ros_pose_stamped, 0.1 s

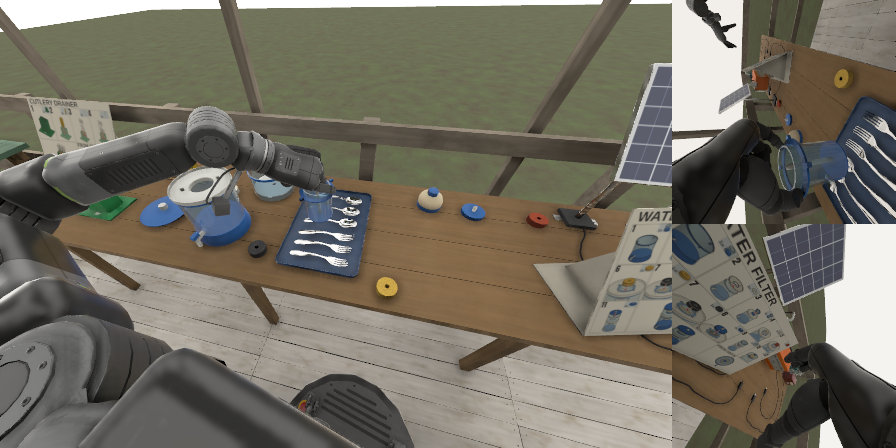R 499 -619 321, 7 -64 -76, 99 10 0, 96, tips 15 -12 123, 21 106 124, 4 106 125, -13 107 122, -28 104 102. L 439 245 254, 64 5 -76, -9 100 0, 39, tips 15 -12 124, 15 -86 126, 6 -45 62, -10 -43 56, -22 -42 51. Base. Head 24 45. Camera 95 32 575, 60 29 -75, 40 -91 -3
right_pose: {position: {x: 0.4986, y: -0.6187, z: 0.3207}, orientation: {x: 0.629, y: 0.697, z: -0.229, w: 0.256}}
right_gripper: {position: 0.0960}
right_thumb: {thumb_x: 0.0150, thumb_y: -0.0121, thumb_z: 0.1231}
right_index: {index_x: 0.0211, index_y: 0.1057, index_z: 0.1242}
right_middle: {middle_x: 0.0040, middle_y: 0.1063, middle_z: 0.1253}
right_ring: {ring_x: -0.0125, ring_y: 0.1067, ring_z: 0.1216}
right_little: {little_x: -0.0281, little_y: 0.1044, little_z: 0.1022}
left_pose: {position: {x: 0.4391, y: 0.2449, z: 0.2540}, orientation: {x: -0.042, y: 0.938, z: 0.014, w: 0.343}}
left_gripper: {position: 0.0388}
left_thumb: {thumb_x: 0.0150, thumb_y: -0.0119, thumb_z: 0.1244}
left_index: {index_x: 0.0148, index_y: -0.0861, index_z: 0.1257}
left_middle: {middle_x: 0.0062, middle_y: -0.0453, middle_z: 0.0624}
left_ring: {ring_x: -0.0100, ring_y: -0.0427, ring_z: 0.0560}
left_little: {little_x: -0.0218, little_y: -0.0416, little_z: 0.0506}
base: {forward: 0.0000, left: 0.0000, turn_left: 0.000}
head: {pan: 0.417, tilt: 0.786}

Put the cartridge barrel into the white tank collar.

right_pose: {position: {x: 0.4988, y: -0.6187, z: 0.3207}, orientation: {x: 0.629, y: 0.697, z: -0.230, w: 0.257}}
right_thumb: {thumb_x: 0.0149, thumb_y: -0.0120, thumb_z: 0.1231}
right_index: {index_x: 0.0211, index_y: 0.1056, index_z: 0.1243}
left_pose: {position: {x: 0.4318, y: 0.3009, z: 0.2675}, orientation: {x: -0.061, y: 0.938, z: 0.025, w: 0.341}}
left_gripper: {position: 0.0237}
left_thumb: {thumb_x: 0.0158, thumb_y: -0.0273, thumb_z: 0.1227}
left_index: {index_x: 0.0159, index_y: -0.0701, index_z: 0.1247}
left_middle: {middle_x: 0.0062, middle_y: -0.0445, middle_z: 0.0629}
left_ring: {ring_x: -0.0105, ring_y: -0.0422, ring_z: 0.0565}
left_little: {little_x: -0.0214, little_y: -0.0416, little_z: 0.0505}
